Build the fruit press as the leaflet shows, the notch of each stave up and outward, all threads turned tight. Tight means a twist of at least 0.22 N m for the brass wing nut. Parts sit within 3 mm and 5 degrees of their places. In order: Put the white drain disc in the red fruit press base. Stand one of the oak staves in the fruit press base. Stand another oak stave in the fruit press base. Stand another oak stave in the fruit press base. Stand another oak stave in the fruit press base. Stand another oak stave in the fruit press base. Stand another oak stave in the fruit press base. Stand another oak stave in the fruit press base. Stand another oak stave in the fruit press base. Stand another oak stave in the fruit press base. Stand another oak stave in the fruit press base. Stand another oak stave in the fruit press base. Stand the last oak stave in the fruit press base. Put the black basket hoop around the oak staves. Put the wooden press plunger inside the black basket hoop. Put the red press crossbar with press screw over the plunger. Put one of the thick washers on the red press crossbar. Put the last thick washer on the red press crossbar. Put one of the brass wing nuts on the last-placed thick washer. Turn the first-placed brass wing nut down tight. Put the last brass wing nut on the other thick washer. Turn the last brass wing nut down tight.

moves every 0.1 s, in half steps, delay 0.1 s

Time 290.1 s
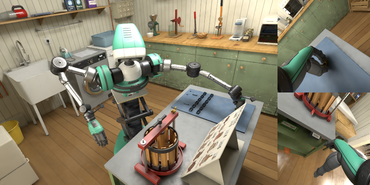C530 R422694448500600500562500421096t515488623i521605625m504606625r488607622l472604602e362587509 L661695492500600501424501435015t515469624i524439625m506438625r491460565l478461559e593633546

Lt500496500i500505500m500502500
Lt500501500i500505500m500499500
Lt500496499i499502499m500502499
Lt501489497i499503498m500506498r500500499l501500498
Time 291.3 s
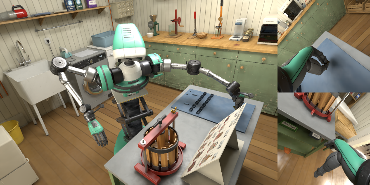C530 R422694448500600500562500421096t515488623i521605625m504606625r488607622l472604602e363587509 L651684487500600500418500443002t515462623i523446624m507443625r490460559l479460554e595628551

L399440445500536502500t501490497m499505498r500499498l500499498
L397438443500540502500t501489496i499504498m499506497r500499498l500499498
L397440443500544502500t501489496r500499499
L397440445500548502500
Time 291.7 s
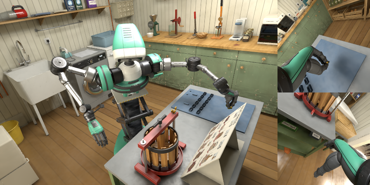C530 R422694448500600500562500421096t515488623i521605625m504606625r488607622l472604602e362587509 L630671476500600500405500470002t515461623i523447624m506443624r490459557l478459551e596624553

L395440445500550502500r500498499e498478492
L395438445500550502500e494472482
L397438445500550502500e492474476
L397438447500552502500
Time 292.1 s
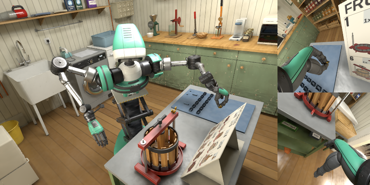C530 R422694448500600500562500421096t515488623i521605625m504606625r488607622l472604602e362587509 L608658464500600500400500506002t515461623i523447624m506443624r490457556l478458551e594619551

L395442449500552502500
L395438449500550502500
L395436453500550500500e484472466
L395434455500548500500e480470462
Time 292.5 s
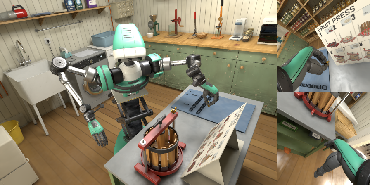C530 R422694448500600500562500421096t515488623i521605625m504606625r488607622l472604602e363587509 L588647455500600501408499538002t515461623i523447624m506443624r490457556l478458551e592616545

L397434455500546500500e475470458
L399430453498542502500e469468452
L407424451498540502500e463464450
L415420451498536500500
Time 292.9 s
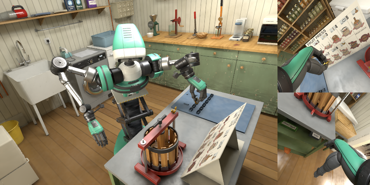C530 R422694448500600500562500421096t515488623i521605625m504606625r488607622l472604602e363587509 L566633445500600501425499567002t515461623i523447624m506443624r490457556l478458551e587609536

L431426457498528500500
L450442467500520500500
L474468482500510500500
L492488494
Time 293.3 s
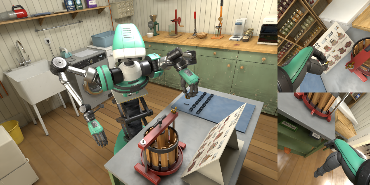C530 R422694448500600500562500421096t515488623i521605625m504606625r488607622l472604602e363587509 L552619437501600501439500580002t515461623i523447624m506443624r490457556l478458551e578602526

hold
hold
hold
hold
B501498500
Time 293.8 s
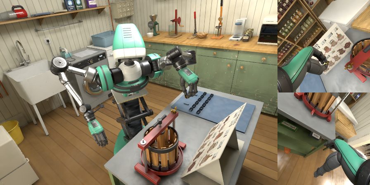C530 R422694448500600500562500421096t515488623i521605625m504606625r488607622l472604602e363587509 L552618436501600501439500580002t515461623i523447624m506443624r490457556l478458551e577601525

B504490499
B507478498
B511467497
B515457497
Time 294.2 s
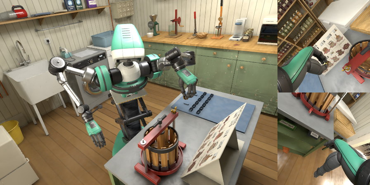C530 R416694443500600500562500421096t515488623i521605625m504606625r488607622l472604602e356587503 L546618431500600500440500580002t515461623i523447624m506443624r490457556l478458551e571601519

B518449496
B520443496
B521440495
B521438495
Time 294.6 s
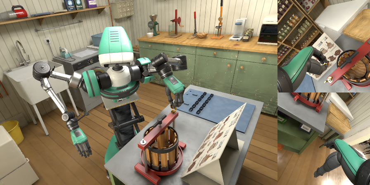C530 R395694426500600500560500420096t515488623i521605625m504606625r488607622l472604602e337587488 L525618412500600500441500581002t515461623i523447624m506443624r490457556l478458551e551601501

B521438495
B520441495
B519447495
B516454496
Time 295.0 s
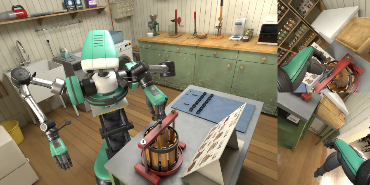C530 R373694409500600500559500419096t515488623i521605625m504606625r488607622l472604602e316587472 L502618393501600501442500581002t515461623i523447624m506443624r490457556l478458551e530601482

B513462497
B510472498
B506483499
hold
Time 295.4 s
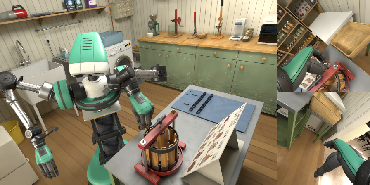C530 R362694401500600500559500419096t515488623i521605625m504606625r488607622l472604602e306587465 L491618384501600501443500582002t515461623i523447624m506443624r490457556l478458551e521601473

hold
hold
hold
hold
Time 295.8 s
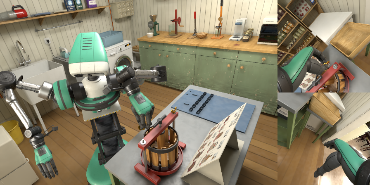C530 R363694401500600500559500419096t515488623i521605625m504606625r488607622l472604602e305587464 L492618385500600500442500582002t515461623i523447624m506443624r490457556l478458551e520601472

hold
hold
hold
hold
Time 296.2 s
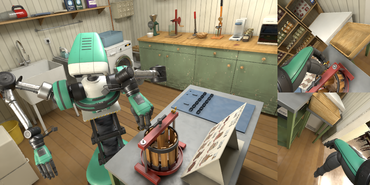C530 R362694401500600500559500419096t515488623i521605625m504606625r488607622l472604602e305587464 L492618384500600500443500582002t515461623i523447624m506443624r490457556l478458551e520601472

hold
L498518498
L496536496
L498538496498502502500
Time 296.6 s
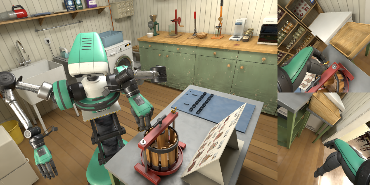C530 R362694401500600500559500419096t515488623i521605625m504606625r488607622l472604602e305587464 L491621384501600501442500582002t515461623i523447624m506443624r490457556l478458551e520602472

L500528498
L502518500500500500500
L500510502
hold
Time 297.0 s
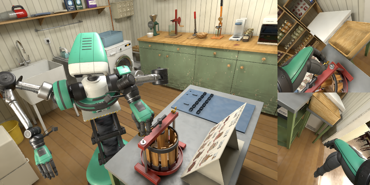C530 R362694401500600500559500419096t515488623i521605625m504606625r488607622l472604602e305587464 L491626383500600500443500582002t515461623i523447624m506443624r490457556l478458551e522605472

L500500500
hold
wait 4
L500500500504514504500
L500500498510528506500
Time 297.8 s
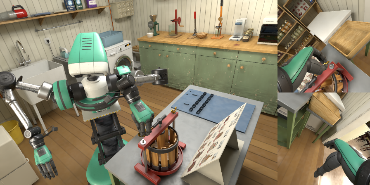C530 R362694401500600500559500419096t515488623i521605625m504606625r488607622l472604602e305587464 L491627384500600500443500582002t515461623i523447624m506443624r490457556l478458551e522606472

L502500498512536508500
L500500496512536508500
L500502498512536506500
L498502498514536504500
